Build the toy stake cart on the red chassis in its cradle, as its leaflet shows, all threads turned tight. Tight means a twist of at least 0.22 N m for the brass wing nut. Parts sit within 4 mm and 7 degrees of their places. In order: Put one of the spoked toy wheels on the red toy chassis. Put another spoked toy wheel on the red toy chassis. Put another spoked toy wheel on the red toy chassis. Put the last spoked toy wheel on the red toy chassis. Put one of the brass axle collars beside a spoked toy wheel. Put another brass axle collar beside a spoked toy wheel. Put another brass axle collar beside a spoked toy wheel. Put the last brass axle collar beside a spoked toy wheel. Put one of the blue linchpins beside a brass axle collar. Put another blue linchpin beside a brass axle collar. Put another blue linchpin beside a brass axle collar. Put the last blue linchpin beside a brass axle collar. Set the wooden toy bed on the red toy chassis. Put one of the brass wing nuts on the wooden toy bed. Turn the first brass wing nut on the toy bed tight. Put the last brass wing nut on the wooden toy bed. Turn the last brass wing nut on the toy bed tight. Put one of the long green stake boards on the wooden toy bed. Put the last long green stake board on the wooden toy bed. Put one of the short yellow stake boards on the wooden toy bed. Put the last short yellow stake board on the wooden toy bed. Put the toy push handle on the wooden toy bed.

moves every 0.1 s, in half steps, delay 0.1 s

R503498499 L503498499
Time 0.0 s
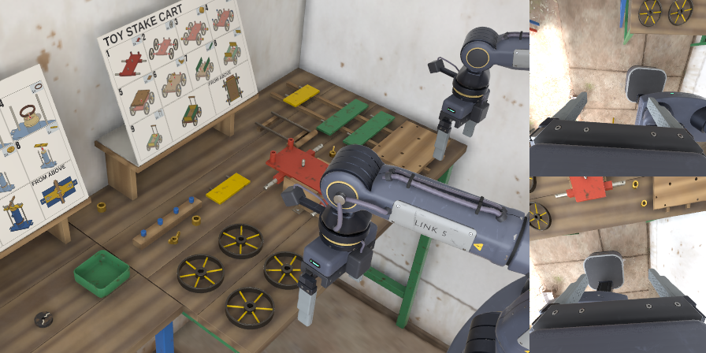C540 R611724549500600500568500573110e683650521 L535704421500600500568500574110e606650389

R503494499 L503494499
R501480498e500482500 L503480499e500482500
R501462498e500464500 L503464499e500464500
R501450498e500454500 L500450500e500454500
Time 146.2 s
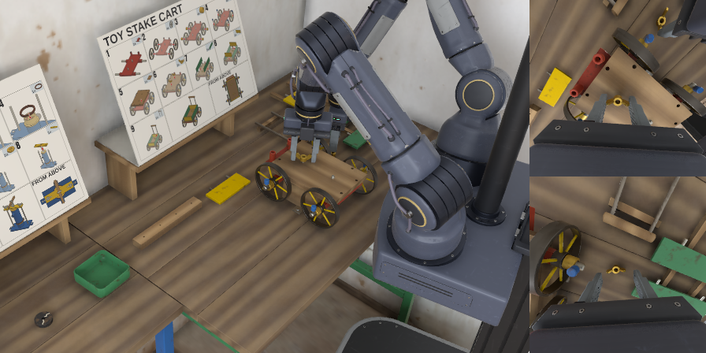C540 R560784626500600500520500598056e595656634 L537770589500600499599500485039e535659532

L499504497500582500500
L499504497500582500500
L499504497500582500500
L499504497500578500500
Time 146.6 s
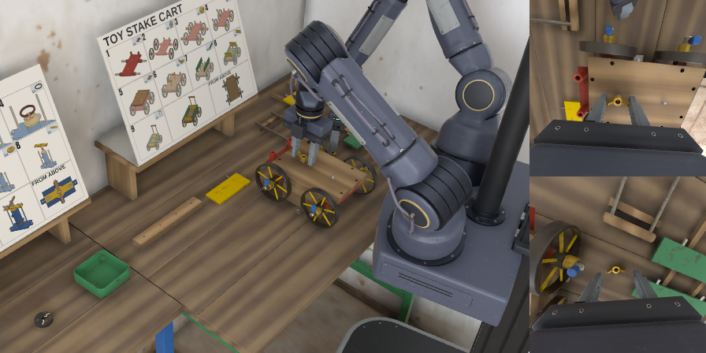C540 R560784626500600500520500598056e595656634 L537770589500600499574500433039e531662529

L499504497500576500500
L499504497500566500500
L499504497500552500500
L499504497500534500500
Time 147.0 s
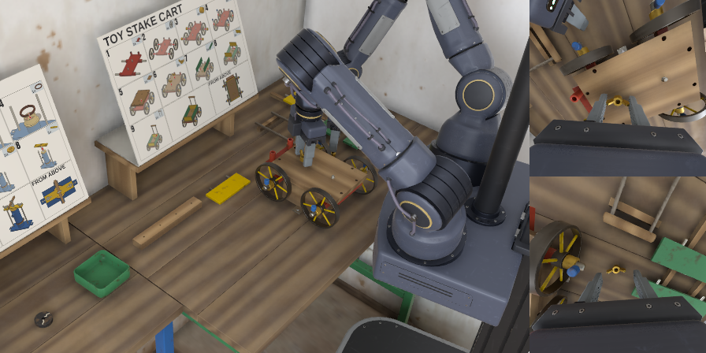C540 R560784626500600500520500598056e595656634 L537770589500600500533500406039e527665527

L499504497500520500500
L499504497500510500500
hold
hold
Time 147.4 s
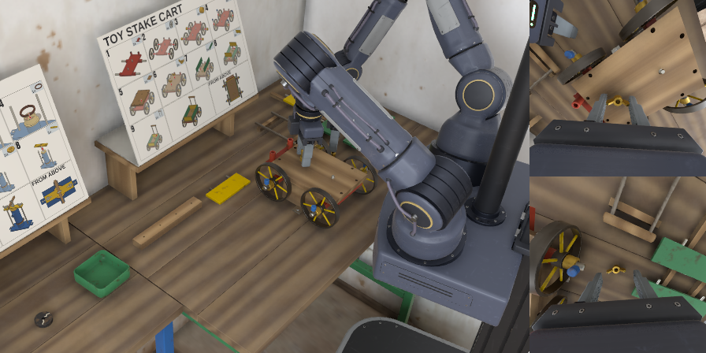C540 R560784626500600500520500598056e595656635 L537770589500600500520500402039e526666527

L499502497
L499500497
L499498497
L499496497
hold
hold
L501498498
hold
hold
hold
L501498498500500500512
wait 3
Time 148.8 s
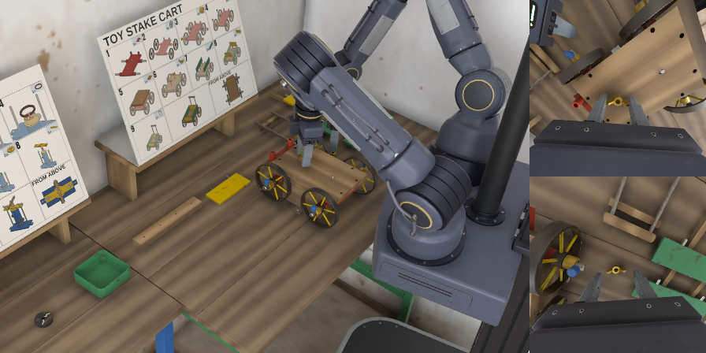C540 R560784626500600500520500598056e595656634 L537770589500600500520500402039e526666526

hold
hold
L501494498
L501482498
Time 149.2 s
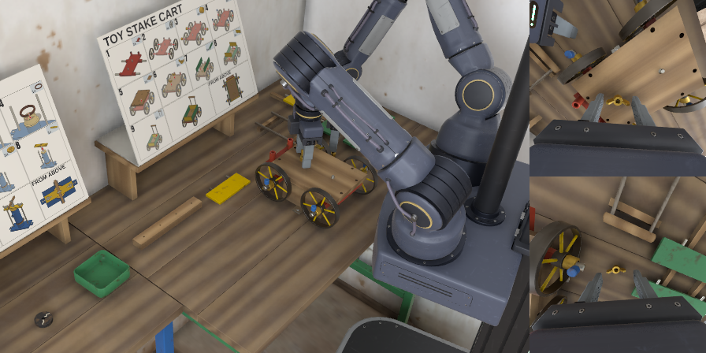C540 R560784626500600500520500598056e595656634 L537770589500600500520500402051e526666526

L497472497500496500460
L494470498500482500460
L492476497500470500460
L492488499500460500500
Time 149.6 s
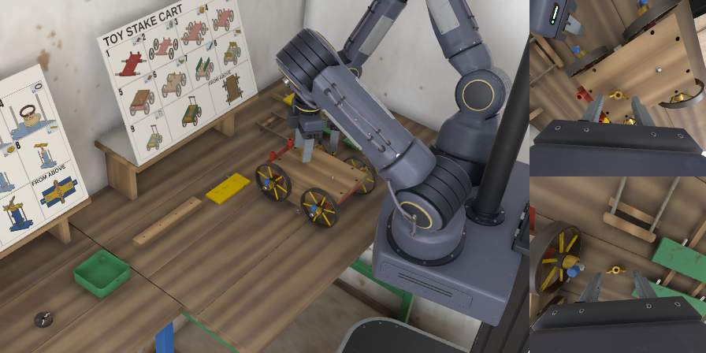C540 R560784626500600500520500598056e595656634 L536765589500600500528500404044e527663525

L487496500500454500463
L487500500500452500500
L488500498500452500500
L490500499500452500500
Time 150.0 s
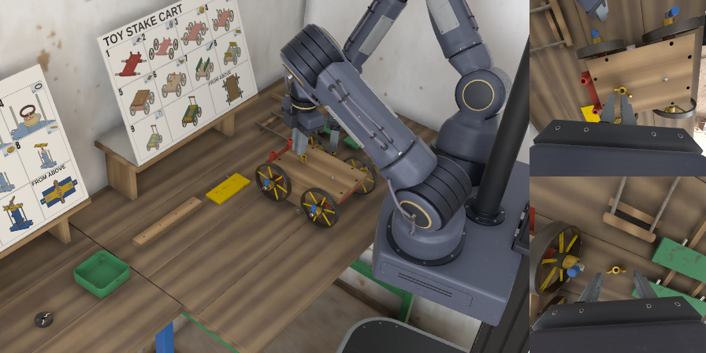C540 R560784626500600500520500598056e595656634 L533764589500600499558500418003e529661525

L489500500500454500500
L489504500502456501500
L492510499502466501500
L497516497500482500500
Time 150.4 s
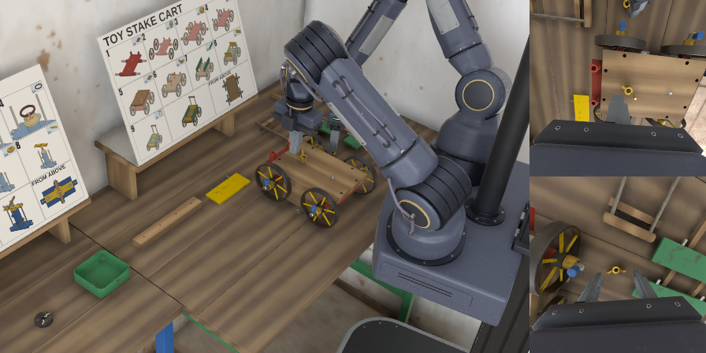C540 R560784626500600500520500598056e595656634 L531765590500600500579500439000e530660526

L499516497
L501510498
hold
hold
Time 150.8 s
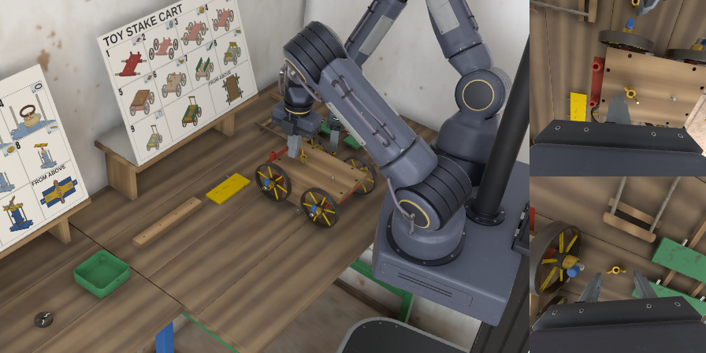C540 R560784626500600500520500598056e595656634 L530768590500600500584500445000e530661527

hold
L503502499
L504504501
L515504518
L527502533
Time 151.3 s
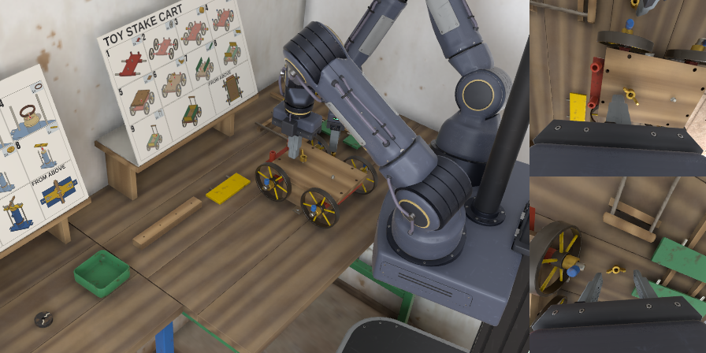C540 R560784626500600500520500598056e595656634 L531768590500600500584500445000e530662528

L544500526500498500500
L552498508
L548498479
L538500458
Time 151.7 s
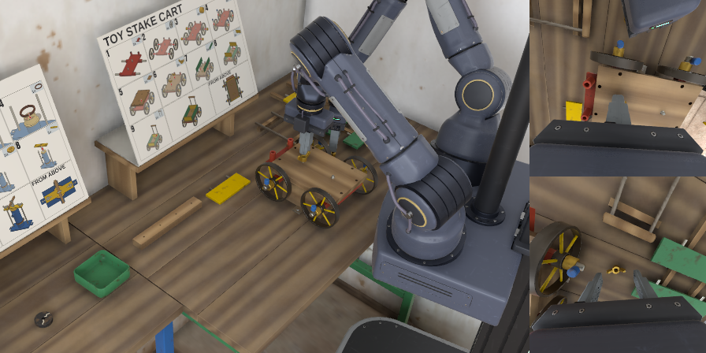C540 R560785626500600500520500598056e595656634 L539769594500600500584500446000e533662533

L513500445500498500500e495484466
L484498448500496500500
L460498463
L447500481
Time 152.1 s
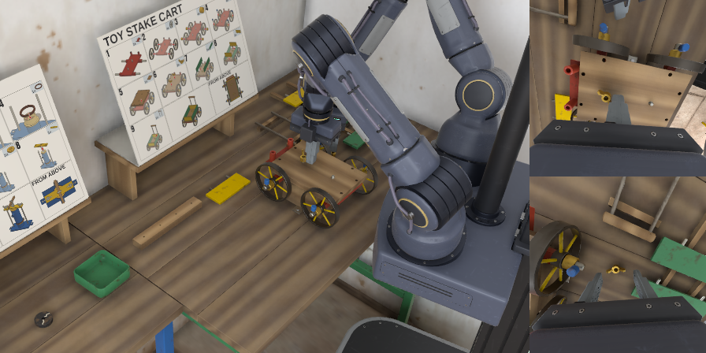C540 R560784626500600500520500598056e595656634 L540769585500600500585500447000e534658527

L449500512500498500500
L460500535
L487500550
L514498550499498502500
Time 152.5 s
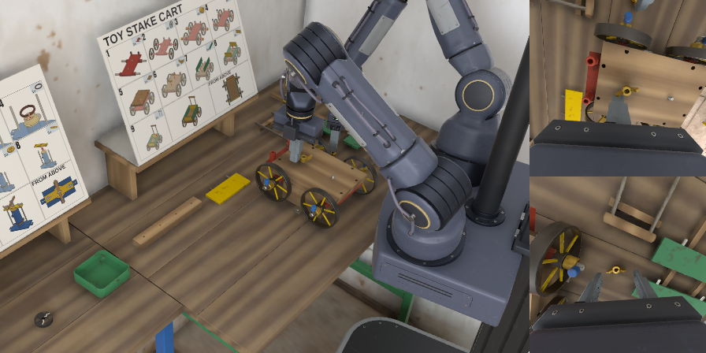C540 R560784626500600500520500598056e595656634 L531769588500600500585500448000e530661526

L538498537
L551498518502498501500
L553498489
L542498464501498498500
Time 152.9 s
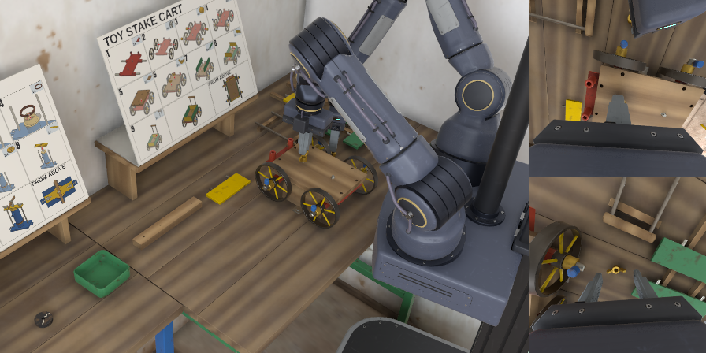C540 R560784626500600500520500598056e595656634 L538769594499600500586500449000e533662533

L522498448
L494500445500498500500
L467500455
L452500473498498499500
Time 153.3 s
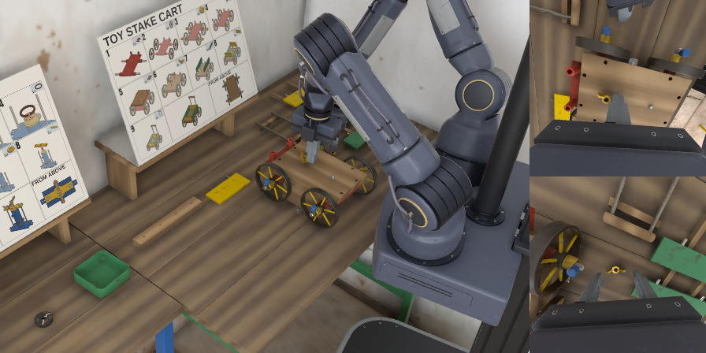C540 R560784626500600500520500598056e595656634 L541769586500600500587500450000e534658529

L447500500498498499500
L455500526500498500500
L476498545
L503498552500498500500
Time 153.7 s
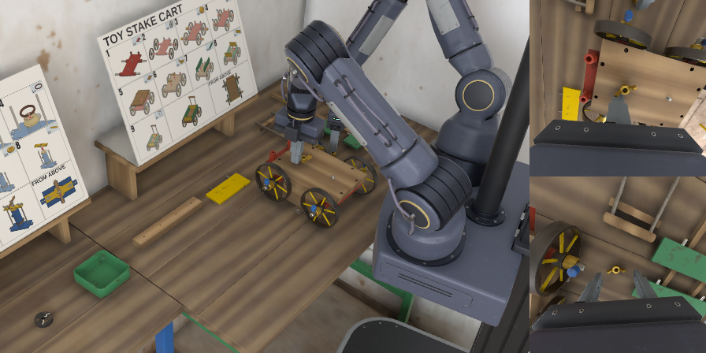C540 R560784626500600500520500598056e595656634 L531769587500600500587500451000e531660526

L530498542499498502500
L548498527
L555498500502498501500
L548500472
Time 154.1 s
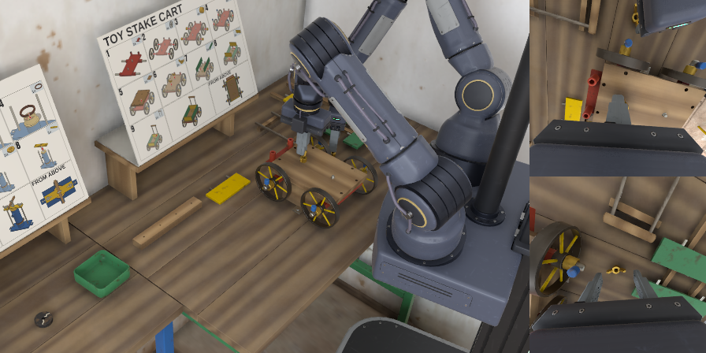C540 R560784626500600500520500598056e595656634 L537769595500600499588500452000e533662533

L529500453
L505500444500498500500
L477498450
L458500464498496499500
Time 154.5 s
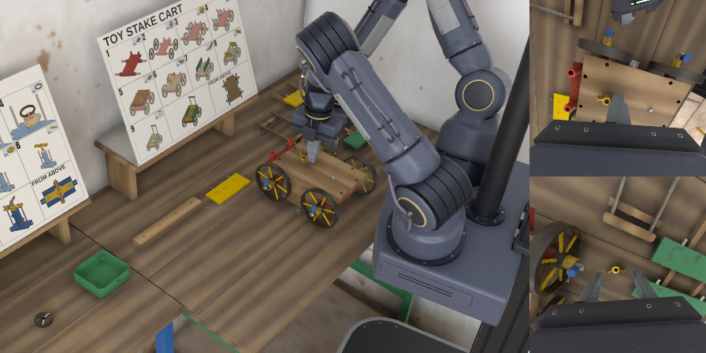C540 R560784626500600500520500598056e595656634 L542769586500600501588501453000e535657530

L448500490
L449500518
L467498539500498500500e483528517
L491498550
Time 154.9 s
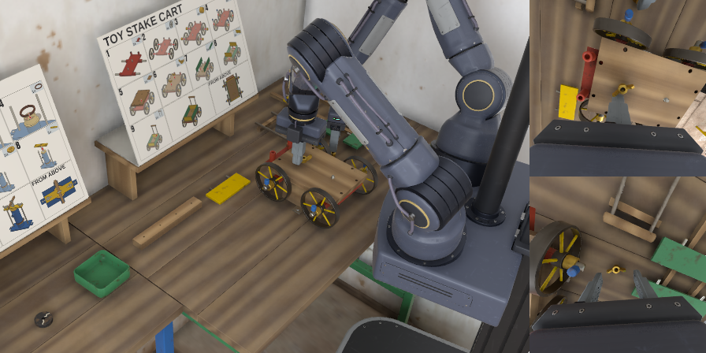C540 R560784626500600500520500598056e595656634 L532769586500600500589499454000e532659526

L519498547501498503500
L541498535501498503500
L554498510
L553500482500498500500
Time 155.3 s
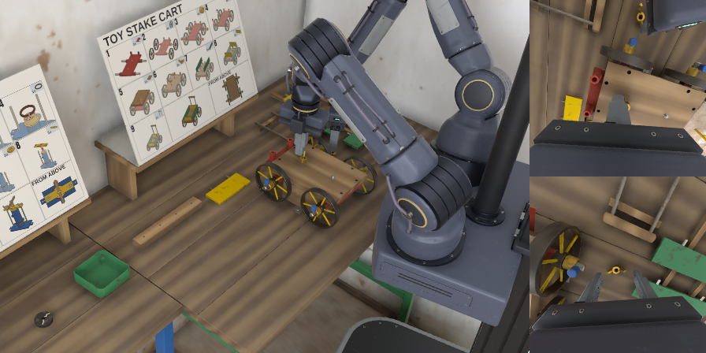C540 R560784626500600500520500598056e595656634 L536769595500600500590500456000e533662533

L537500460
L517498447
L487498447501498498500
L464500458
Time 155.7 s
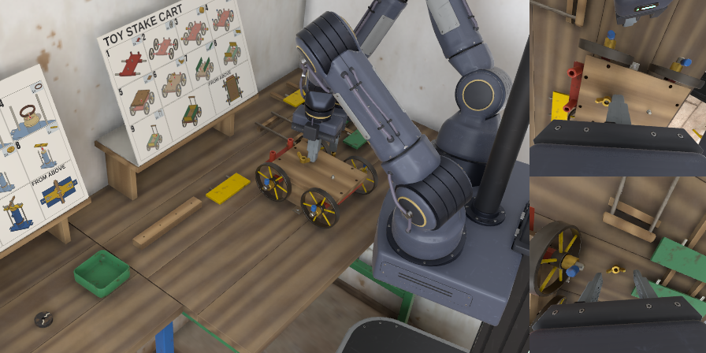C540 R560784626500600500520500598056e595656634 L542769587500600500590501456000e535658531

L448500480498496499500
L447500507
L459500532
L481500548
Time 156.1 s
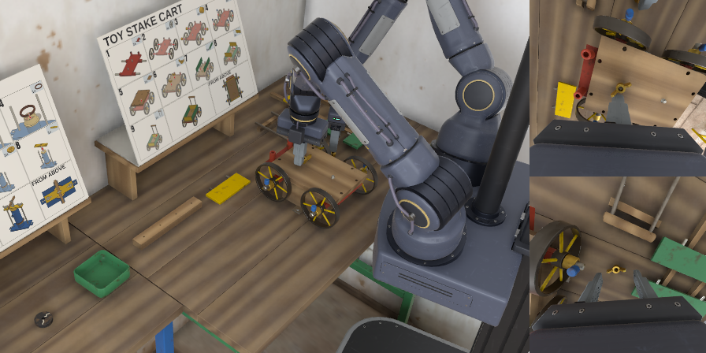C540 R560784626500600500520500598056e595656635 L533770585501600500591499458000e532659526

L512498551501498503500
L532496543
L527488526
L512480508500500500536
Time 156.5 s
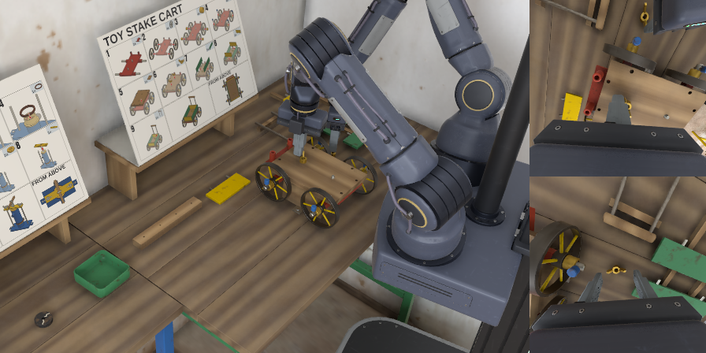C540 R560784626500600500520500598056e595656634 L535769595500600500591500459000e533662533

L504476489
L507480475
L509488469
L507494473
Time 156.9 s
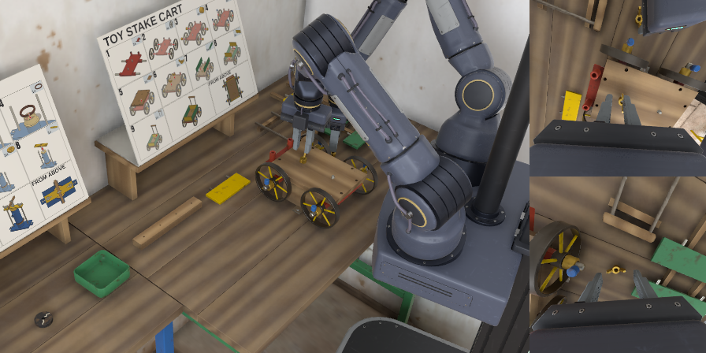C540 R560784626500600500520500598056e595656634 L536765592500600500591500459027e534659531

L505500480
L502500488
hold
L501498496
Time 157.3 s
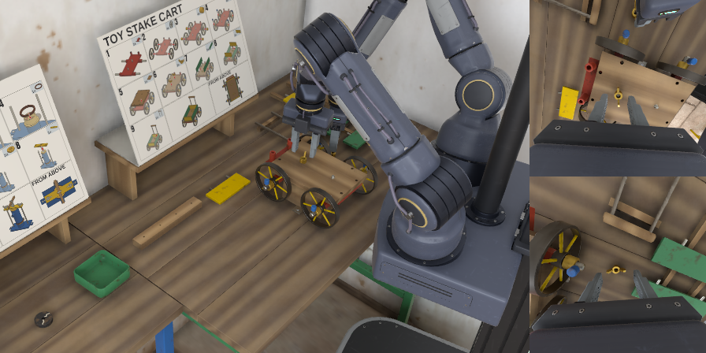C540 R560784626500600500520500598056e595656634 L537765589500600500591500459036e534657528

hold
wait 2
L503506497500510500500
L504514495500520500500
L504522495
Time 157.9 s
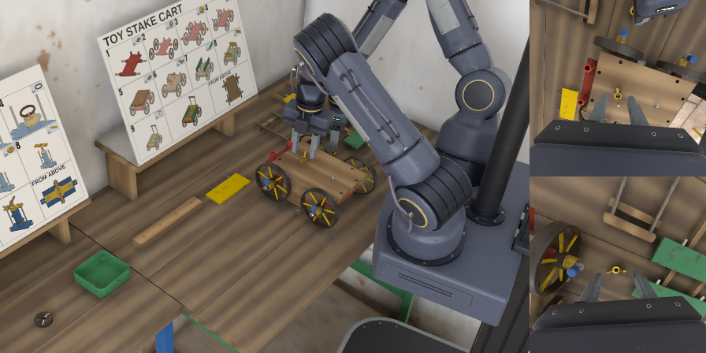C540 R560784626500600500520500598056e595656634 L537766589500600500589500455036e534657528

L501524496500506500500
L501520498
L501512498
L501504498
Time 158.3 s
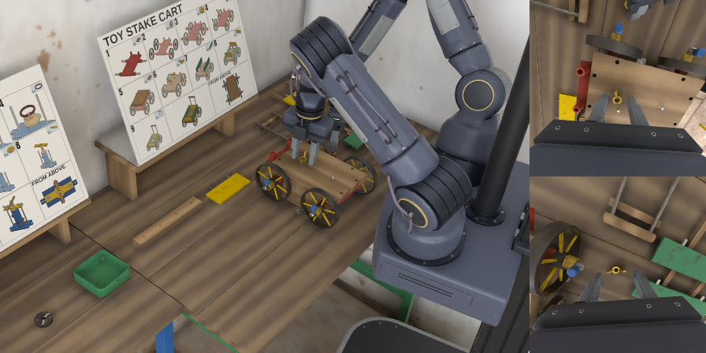C540 R560784626500600500520500598056e595656634 L537771589500600500587500450036e533660530

hold
L501498498500500500464
hold
hold
hold
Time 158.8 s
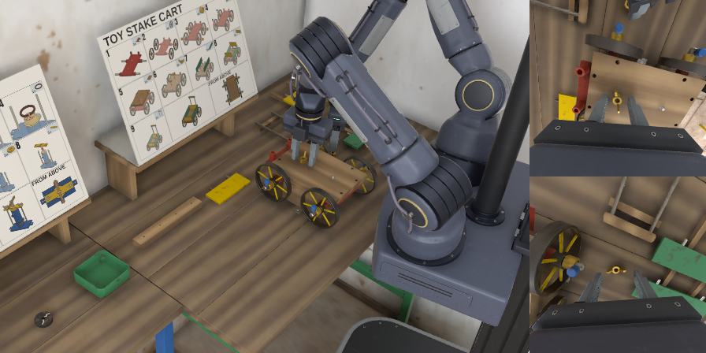C540 R560784626500600500520500598056e595656634 L537771589500600500587500450035e533660530

hold
L503500497
hold
hold
L503500497500516500500
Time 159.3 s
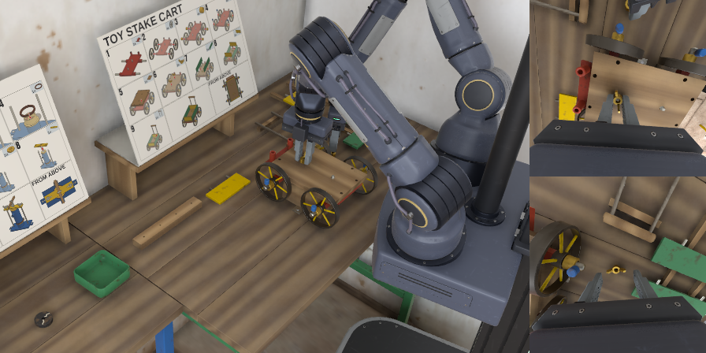C540 R560784626500600500520500598056e595656634 L537771589500600500587500450016e533660530

L503500497500530500500
L503500497500538500500e482514491
L503500497500540500500
L503500497501538498500
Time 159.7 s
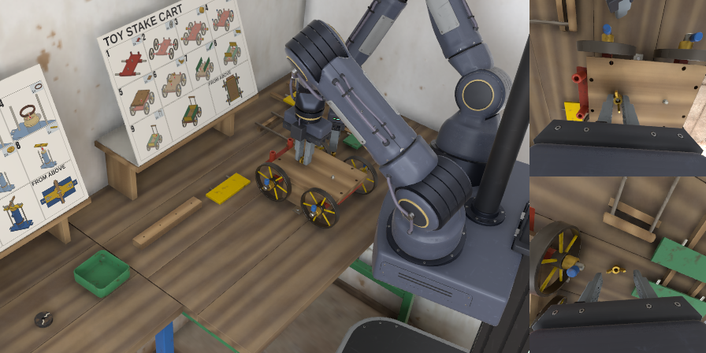C540 R560784626500600500520500598056e595656634 L537771589499600500575500434016e531661529

L503500497501538498500
L503500497500540500500
L503500497500540500500
L503500497500540500500
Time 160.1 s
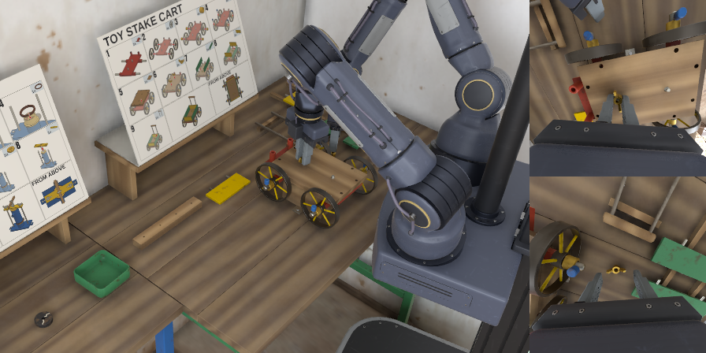C540 R560784626500600500520500598056e595656634 L537771589500600500554500416015e529663528

L503500497500540500500
L503500497500540500500
L503500497498538499500
L504500495498530499500
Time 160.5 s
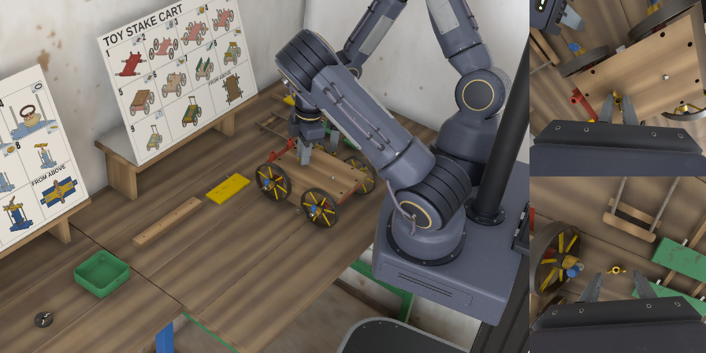C540 R560784626500600500520500598056e595656634 L537771589500600500529500404015e527665527

L504500495500520500500
L504500495500516500500
L504500495500516500500
L504500495498516499500
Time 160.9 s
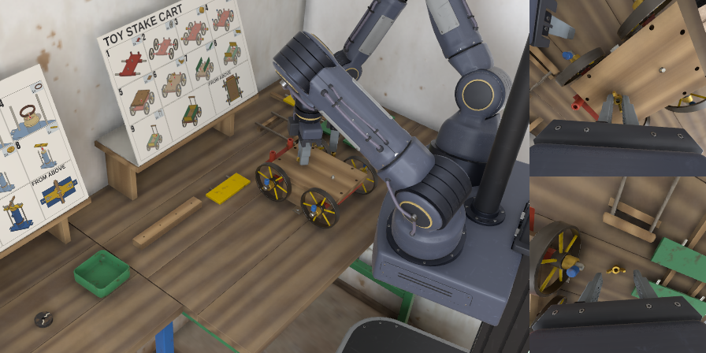C540 R560784626500600500520500598056e595656634 L537771589499600500516500401015e526666526

L501498498500496500500
hold
hold
hold
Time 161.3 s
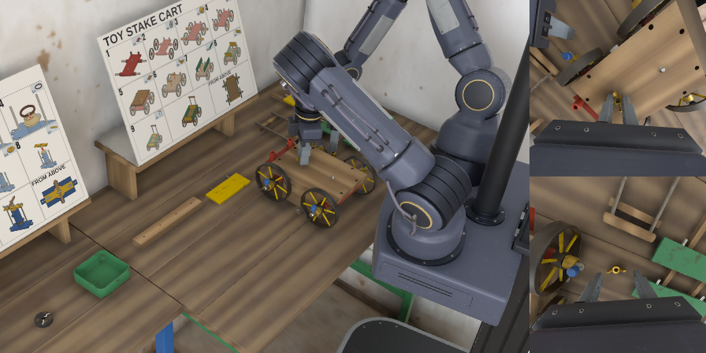C540 R560784626500600500520500598056e595656634 L537771589499600500517500401015e526666526

hold
R501508498 L501498498500500500523
R501516496
R501526496500498500500
R499530496
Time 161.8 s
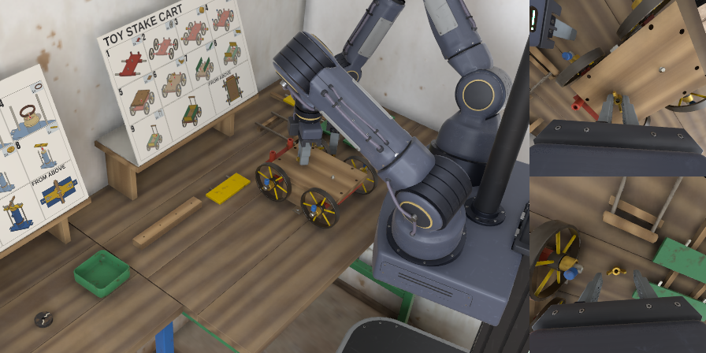C540 R560787626500600500520500598056e594657634 L537771589499600500517500401018e526666526

R499528496500498500500
R501522496
R503514499
R501508498
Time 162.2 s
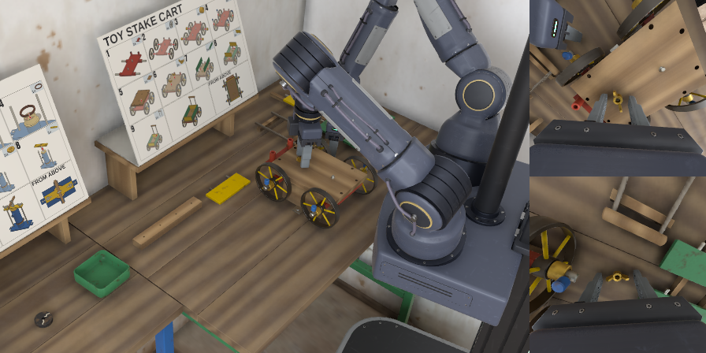C540 R560793626500600500519500598056e589661634 L537771589499600500517500401038e526666526

hold
hold
R501498498500500500460
R501498498500500500460
R503500499500500500460
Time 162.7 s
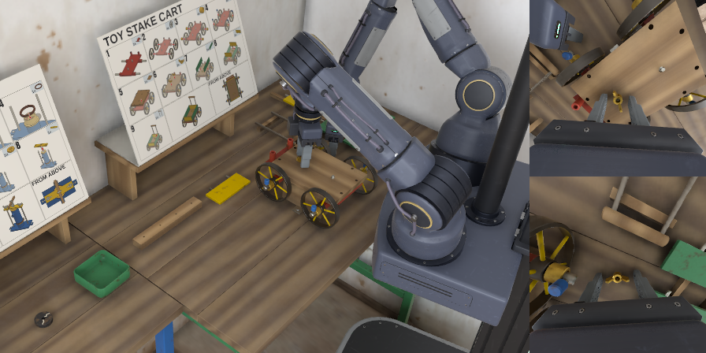C540 R560793626500600500519500598056e588662634 L537771589499600500517500401038e526666526

R503500499502500501460
R503498499500500500461
hold
R501498498
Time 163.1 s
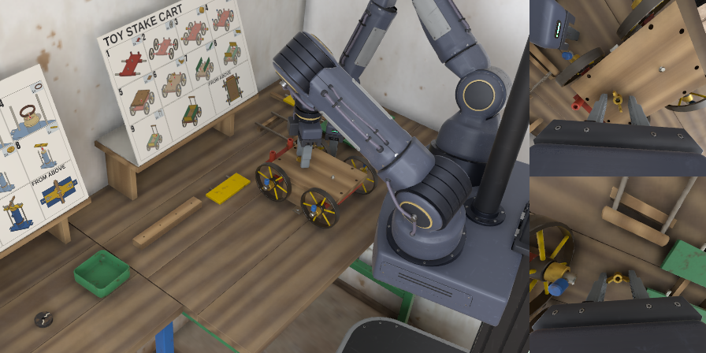C540 R560793626500600500519500598039e588662634 L537771589499600500517500401038e526666526

R501486496
R501470496 L501496496
R501448492 L503486497
R499430485500504500500 L501472496
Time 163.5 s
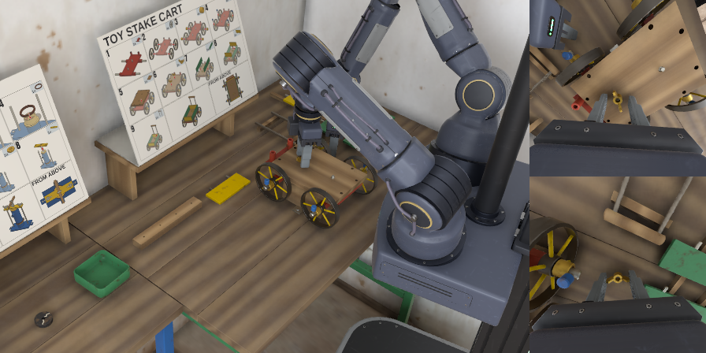C540 R560789625500600500519500598039e590660634 L537770589499600500517500401038e526666526

R497410471500508500500 L501452492
R498398457500512500500 L498438480
R495396447500514500500 L496436452
R496400439500516500500 L492440421
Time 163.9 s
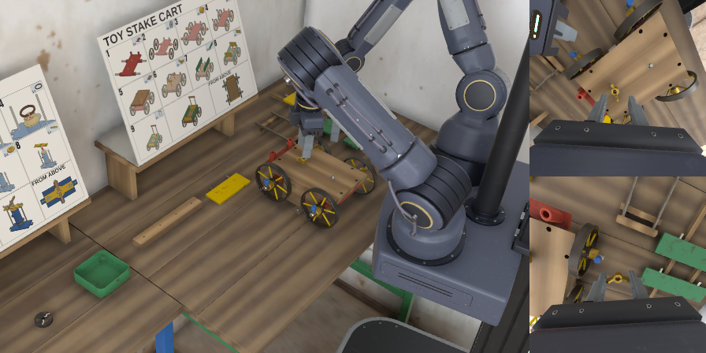C540 R559770619500600500525500597039e601649630 L536760586499600500517501401038e528661522

R492420425500520500500 L491446406
R490440407500526500500 L490448401
R488464394501530498500 L488450401
R488486390498530499500 L490452401
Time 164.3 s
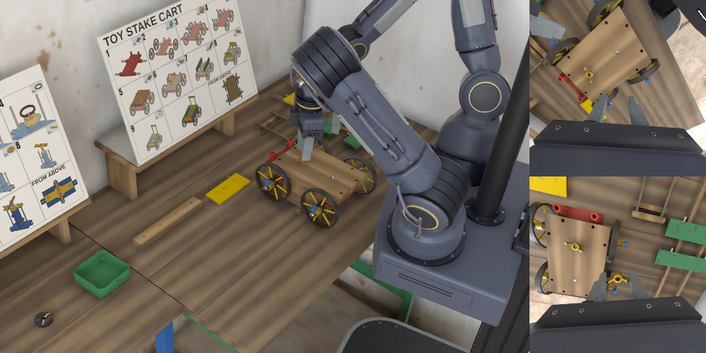C540 R557755602499600500540500592039e609640620 L534749567499600501517501401038e532650502

R489514392498530499500e442506459 L490448401
R491538406500526500500e430516457 L491450404
R492550425500522500500e429520454 L491450406
R495544447499516502500 L493454411
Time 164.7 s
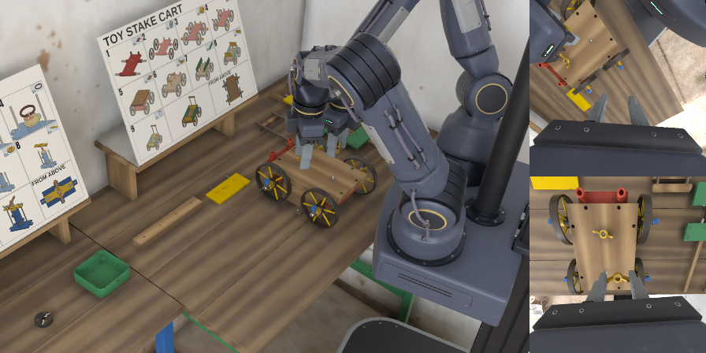C540 R555759581501600501558499582039e598640611 L532739547499600501517501401038e545642482

R499530468499510502500 L494460426
R500518481499506502500 L496470446
L497482465
R501502498 L500488477
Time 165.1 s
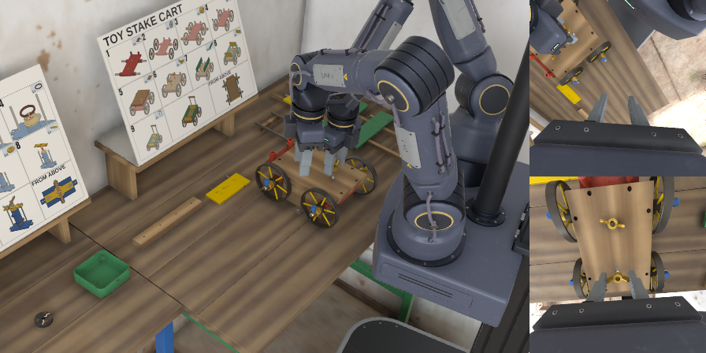C540 R554765575500600500563500577039e590643604 L530731533499600501517501401038e562636472

L501494490
hold
hold
hold
hold
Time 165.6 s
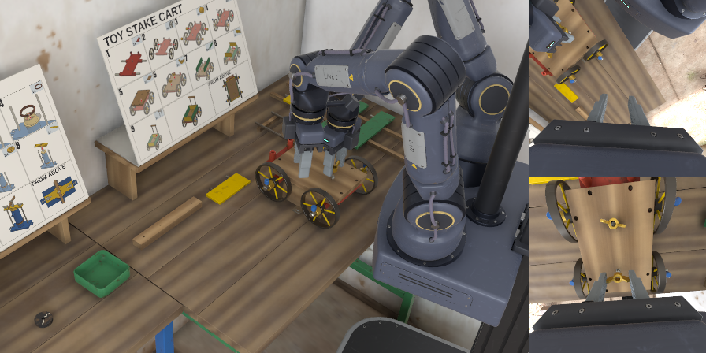C540 R554765575500600500563500577039e590643604 L530730531500600500517500401038e565635470

hold
R504498501 L503498503
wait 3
R502508501498498499500
R504516501498496499500
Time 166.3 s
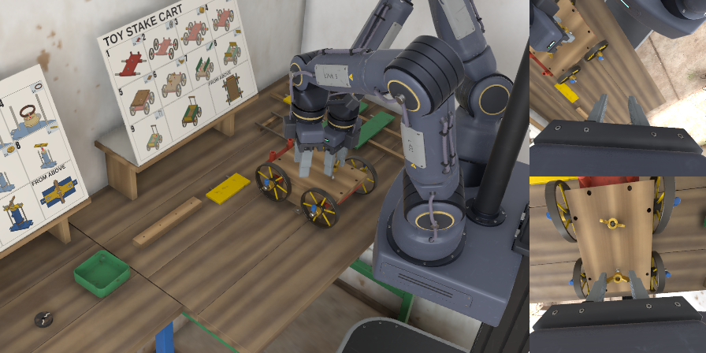C540 R554765575500600500563500577039e590643604 L530730531499600500517500401038e565635471

R504520501498496499500
R503518499
R502516501500502500500
R500510500499512502500
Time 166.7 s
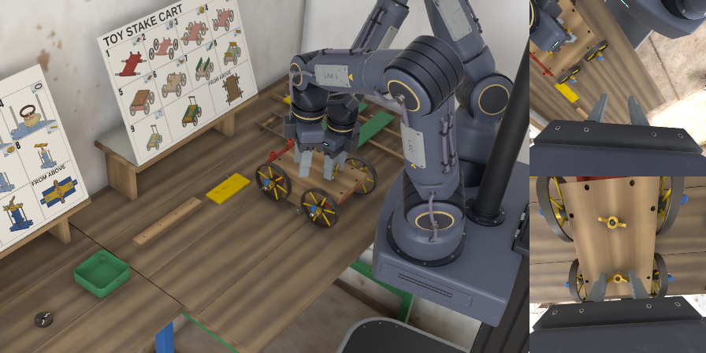C540 R554769575501600499562500579039e587645604 L530730531499600500517500401038e565635471

R502504501500540500500
R502504501502566501500
R502504501500576500500
R502504501500580500500
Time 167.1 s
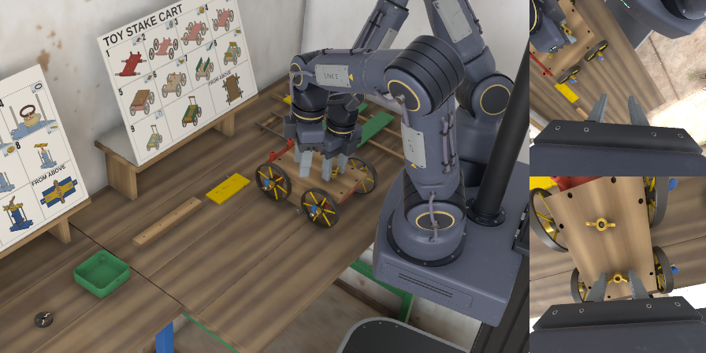C540 R554770575500600499580501561039e587644600 L530730531499600500517500401038e565635471

R502504501500580500500
R502504501500582500500
R502504501500582500500e499496468
R502504501500582500500
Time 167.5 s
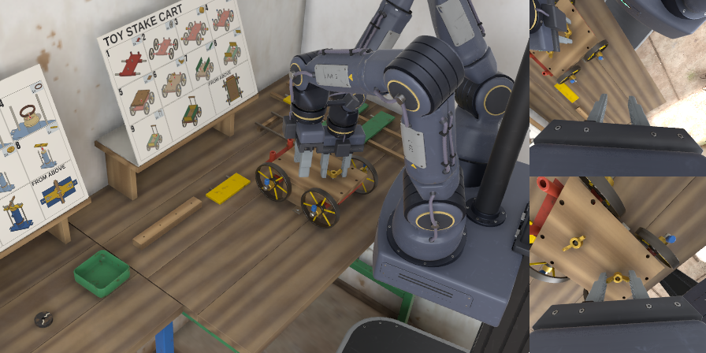C540 R554770575499600499600501508039e588642593 L530730531499600500517500401038e565635471

R502504501500582500500
R502504501501582498500
R502504501501582498500
R502504501500582500500
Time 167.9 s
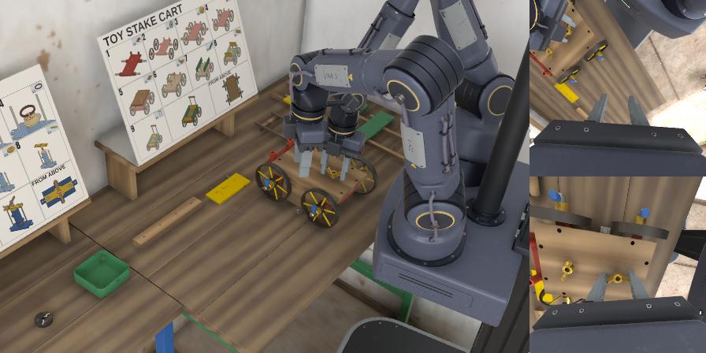C540 R554770575499600500588501452039e588641586 L530730531499600500517500401038e565635471

R502504501500580500500
R502504501500576500500e502504441
R502504501500564500500e504506434
R502504501502550501500
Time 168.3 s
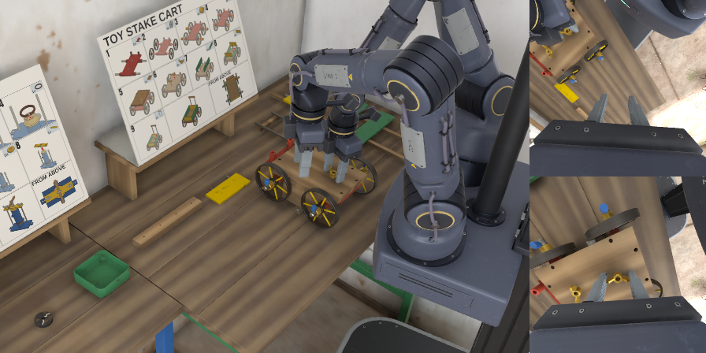C540 R555770575499600500548500413039e589641577 L530730531499600500517500401038e565635471

R501504503502536501500e501508460
R501504503500522500500
R501504503500510500500
hold
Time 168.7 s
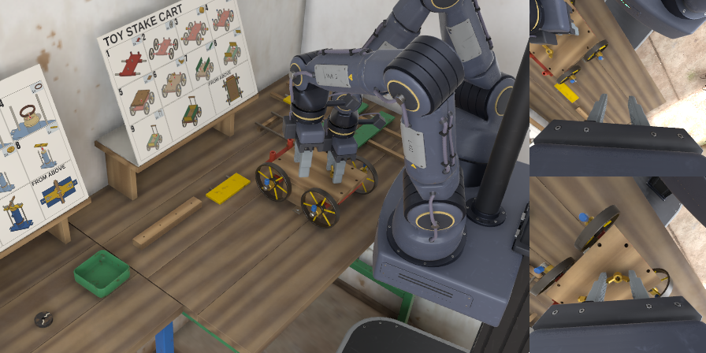C540 R555770575499600500523501403039e590642569 L530730531499600500517500401038e565635471

hold
R501500503e501504485
R501498503
R501496503
